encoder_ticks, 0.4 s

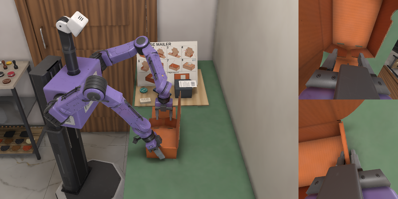R joints 134 2 19 110 73 21 -91, 552 -139 827, 49 2 -87, 18 -98 8, 20. L joints 111 27 62 94 -47 -85 3, 512 92 885, 1 0 -100, -99 -15 -1, 66. Torso joints 688. Base. Camera 805 -1180 2000, -23 77 -60, 96 26 -3
3576,2075,2259,3299,2874,2283,1014,20,3314,2354,2755,3120,1511,1081,2080,66,688,0,0,2048

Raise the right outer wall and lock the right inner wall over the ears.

3576,2066,2254,3296,2881,2277,1017,20,3316,2354,2754,3120,1513,1082,2079,67,686,0,0,2048
